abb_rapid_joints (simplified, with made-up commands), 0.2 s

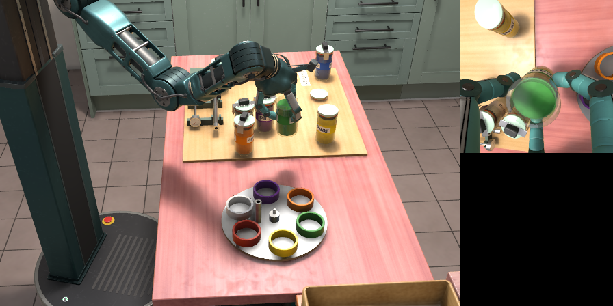R joints 23 52 80 63 -109 116, 628 -82 177, 25 22 -94, -27 -92 -28, 47, tips 0 -31 151, 27 16 151, -28 16 152. Torso joints 635. Base. Camera 757 -1255 962, -18 77 -61, 98 22 -2
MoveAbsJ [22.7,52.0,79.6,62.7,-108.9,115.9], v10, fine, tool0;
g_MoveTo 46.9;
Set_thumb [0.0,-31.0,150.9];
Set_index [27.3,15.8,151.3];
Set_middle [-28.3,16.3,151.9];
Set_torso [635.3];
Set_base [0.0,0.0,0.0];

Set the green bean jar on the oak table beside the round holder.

MoveAbsJ [25.3,48.8,74.7,63.9,-109.9,106.3], v300, fine, tool0;
g_MoveTo 32.1;
Set_thumb [0.0,-8.1,141.2];
Set_index [-2.1,-1.1,135.3];
Set_middle [2.7,-1.6,134.6];
Set_base [-0.1,0.0,0.0];
